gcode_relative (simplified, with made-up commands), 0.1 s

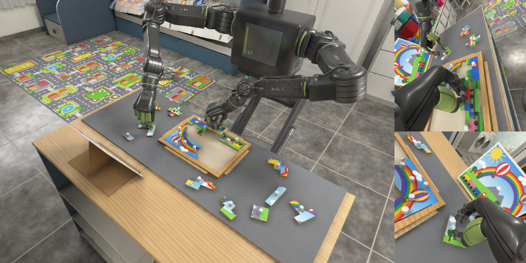R 548 -211 60, 0 0 -100, 91 42 0, 22, tips 15 28 124, 24 65 125, 6 65 126, -10 41 66, -22 39 59. L 401 9 70, 1 1 -100, -42 91 1, 6, tips 15 -35 124, 24 -58 126, 7 -55 125, -10 -40 64, -21 -40 57. Base. Camera 1093 455 732, -60 -47 -65, -63 78 3

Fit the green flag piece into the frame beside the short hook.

T1 G91 G1 X-0.3 Y-0.1 Z-2.1 A0.0 B0.0 C0.0 S22.1
T1 M100 (thumb) -0.1 1.3 -0.5
T1 M100 (index) 0.0 -1.2 0.0
T1 M100 (middle) 0.0 -1.0 -0.5
T2 G91 G1 X1.4 Y-0.9 Z-0.5 A-0.3 B0.1 C0.2 S3.2
